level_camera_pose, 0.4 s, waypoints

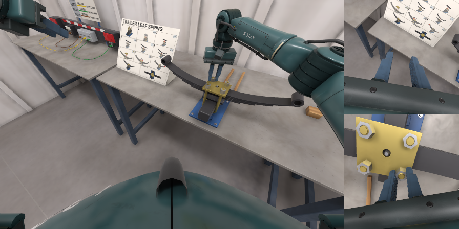R 181 325 510, -1 100 -3, -99 -1 12, 18. L -335 127 435, 14 66 74, 98 0 -18, 32. Base. Head 0 48. Camera 477, 0 74 67, 100 0 0
R545581377499600497401499512018 L416532359514566574598500482032 B500500500 E500500

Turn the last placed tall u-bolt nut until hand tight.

R545581377500600497451502587000 B501500500 E500499
